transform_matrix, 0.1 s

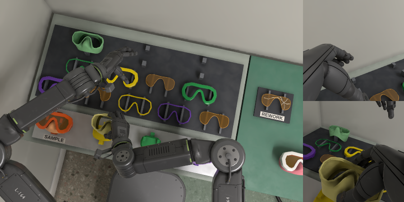R 394 208 145, 3 50 -87, 100 0 3, 60, tips 13 3 105, 17 75 106, 3 75 105, -10 76 102, -23 76 91. L 593 169 237, 7 -58 -81, -99 4 -11, 81, tips 13 11 103, 17 -88 105, 4 -90 105, -10 -90 102, -23 -88 86. Base. Camera 367 61 1146, 14 2 -99, 21 -98 1
right matrix: -0.012 0.999 0.030 0.394 0.867 -0.005 0.498 0.208 0.498 0.032 -0.867 0.145; gripper: 0.060; thumb: 0.013 0.003 0.105; index: 0.017 0.075 0.106; middle: 0.003 0.075 0.105; ring: -0.010 0.076 0.102; little: -0.023 0.076 0.091
left matrix: -0.091 -0.994 0.066 0.593 -0.811 0.035 -0.585 0.169 0.579 -0.107 -0.809 0.237; gripper: 0.081; thumb: 0.013 0.011 0.103; index: 0.017 -0.088 0.105; middle: 0.004 -0.090 0.105; ring: -0.010 -0.090 0.102; little: -0.023 -0.088 0.086
base: 0.000 0.000 0.000

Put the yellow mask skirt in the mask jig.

right matrix: -0.012 1.000 0.026 0.368 0.867 -0.003 0.498 0.234 0.498 0.029 -0.867 0.140; gripper: 0.045; thumb: 0.012 0.022 0.104; index: 0.018 0.066 0.106; middle: 0.003 0.072 0.105; ring: -0.010 0.074 0.102; little: -0.022 0.076 0.091
left matrix: -0.091 -0.994 0.066 0.594 -0.812 0.035 -0.583 0.169 0.577 -0.107 -0.810 0.237; thumb: 0.013 0.011 0.104; index: 0.017 -0.089 0.105; little: -0.023 -0.087 0.087
